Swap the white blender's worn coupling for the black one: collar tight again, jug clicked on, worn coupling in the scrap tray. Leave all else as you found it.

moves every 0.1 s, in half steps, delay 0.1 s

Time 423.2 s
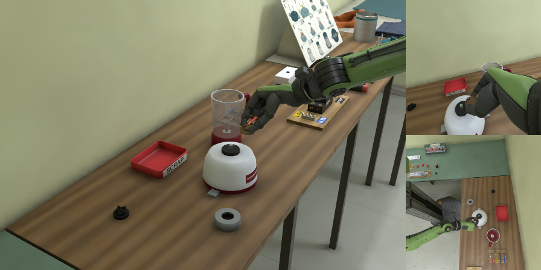C529 R530626495441576473454496589011t516528624i515564626m507544568r490541560e638563478

R501500498500500500500
R500500500
hold
hold
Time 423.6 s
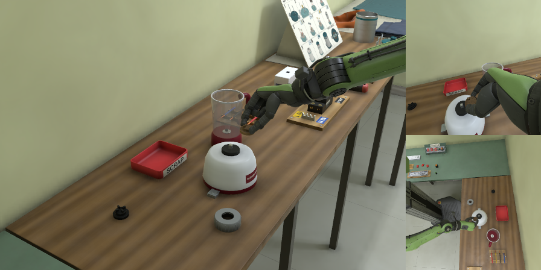C529 R530626495441577473454496589011t516528624i515564626m507544568r490541560e638563478

hold
R492502501500508500500
R480504503500516500500
R455508504500526500500
R429514510498532499500
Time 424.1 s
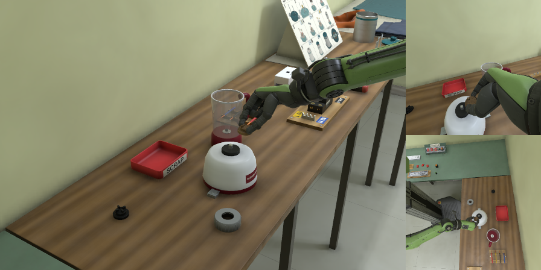C529 R528627495440577477459496591011t516528624i515564626m507544568r490541560e636567475

R405518515498528499500
R393518519497520498500
R389520521497512498500
R392524523497506498500t500505499
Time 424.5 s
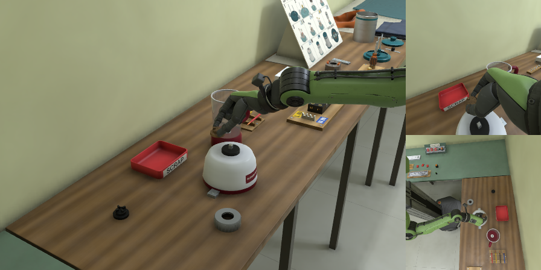C529 R510630498437577488478498598011t516528624i515564626m507544568r490541560e617587461

R396530524t500506499i501494498
R399538524497500500500t500507499i501492498m500500499r500500499
R410550522497498500500t500508499m500500498r500501498
R426560518500496500500
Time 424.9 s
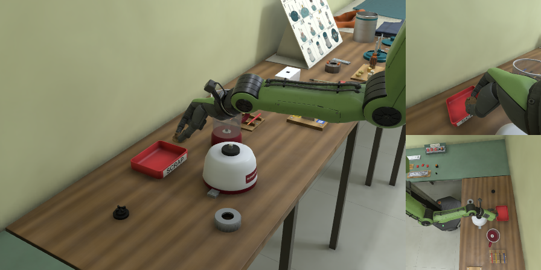C529 R487637503437577487480500598011t516528624i515564625m507544568r490541560e590592455

R447558511500496500500t501508498m500501498
R468548507500496500500i501492498
R485534504
R493520503t500507498i501493498
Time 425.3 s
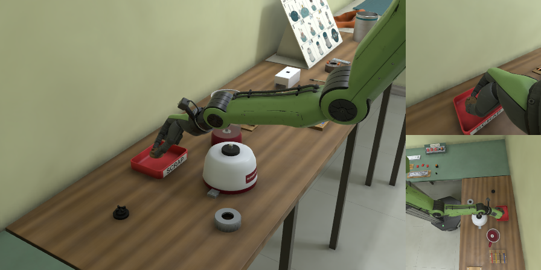C529 R474649504438577485477501597011t516528625i515564626m507545565r490542558e571589454

R497510500t500505499i501495499m500499501
Rm500499502r500499501
Rr500499502
hold
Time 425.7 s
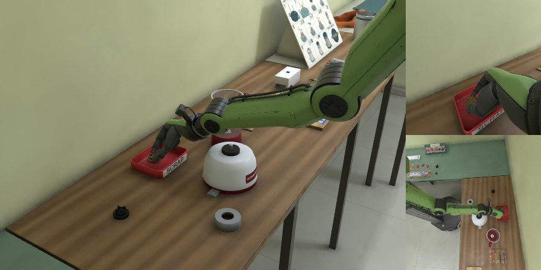C529 R472652504438577484476501597011t515528625i515564626m507544566r490542558e568588454

R502500501
hold
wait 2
R502506504502500501500
R503514507
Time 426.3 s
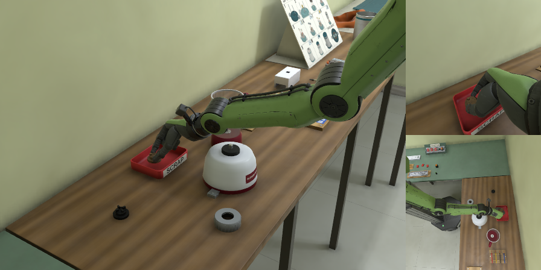C529 R473652505438577484477501597011t515528625i515564626m507544567r490541560e568588454

R501522508502500501500
R501524508
R502520504
R502510501
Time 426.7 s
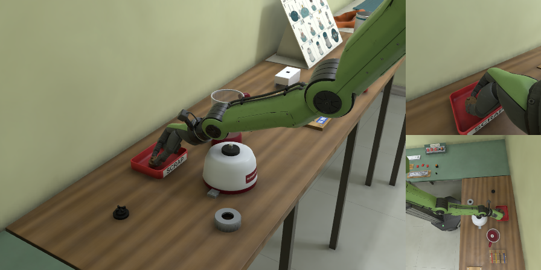C529 R473657506438577485476500597011t515528625i515564626m507544567r490541560e564586455

R500506500
hold
hold
R502500501t501504499i500496499m500500501
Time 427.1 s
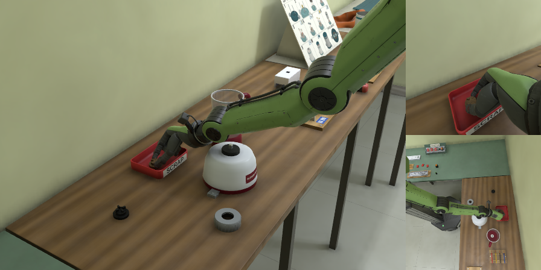C529 R473658506437576485476500597011t516528625i516564626m507544567r490541560e562585456

R502498501t500501500i500499500
Rt500499500i500501500m500500499
Rt500498500i500502500m500500499
Rt500497500i500503500
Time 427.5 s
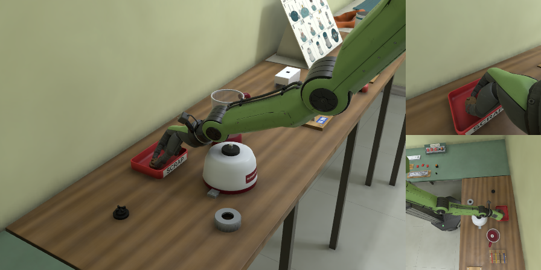C529 R473658507438577485477500597012t516527625i515565626m507544567r490541560e563585455

Rt500496500i500504500
Rt500494500i500508500m500500502r500499503
Rm499500506r500499504
Rr500499505
Rm499500505
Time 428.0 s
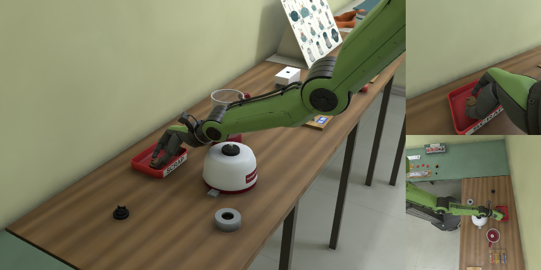C529 R473658507438577485477500597020t515522625i515571626m507544567r490541561e563585455

R498498499t500498500i500502500m500500502r500500502
R498490499t500491500i500508500m500500502
R501482498
R503464500
